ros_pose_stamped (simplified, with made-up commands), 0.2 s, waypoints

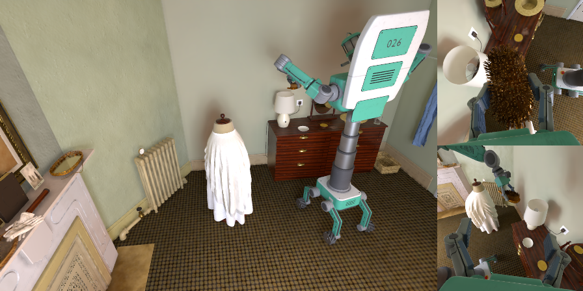R 415 -168 703, 43 78 -45, 78 -58 -25, 116. L 594 143 529, 18 -50 -85, -94 -34 0, 64. Base. Camera -1317 1352 1236, 84 -19 -51, -27 -96 -8
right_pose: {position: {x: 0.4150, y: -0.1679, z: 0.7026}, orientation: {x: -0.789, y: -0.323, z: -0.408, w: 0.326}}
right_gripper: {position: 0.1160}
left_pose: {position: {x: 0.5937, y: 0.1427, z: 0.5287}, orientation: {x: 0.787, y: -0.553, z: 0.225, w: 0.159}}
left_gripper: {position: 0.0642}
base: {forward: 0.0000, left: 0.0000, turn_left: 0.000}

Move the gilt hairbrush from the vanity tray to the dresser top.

right_pose: {position: {x: 0.4145, y: -0.1682, z: 0.7027}, orientation: {x: -0.789, y: -0.323, z: -0.409, w: 0.325}}
left_pose: {position: {x: 0.5933, y: 0.1425, z: 0.5292}, orientation: {x: 0.786, y: -0.553, z: 0.226, w: 0.159}}
left_gripper: {position: 0.0545}
base: {forward: 0.0250, left: -0.0477, turn_left: -0.044}
